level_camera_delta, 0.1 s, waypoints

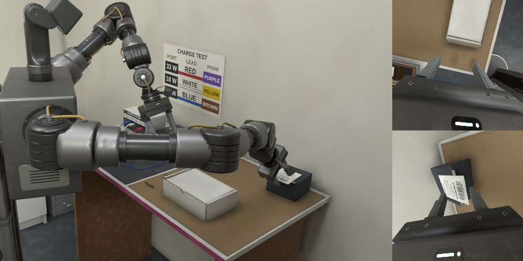R 319 595 1193, 46 71 53, -47 71 -53, 53. L -86 506 1297, 38 90 -23, -73 14 -67, 76. Base. Camera 690, 2 35 94, 100 -5 0

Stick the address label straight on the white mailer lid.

R501499499500499499447 L501500500 B500500500
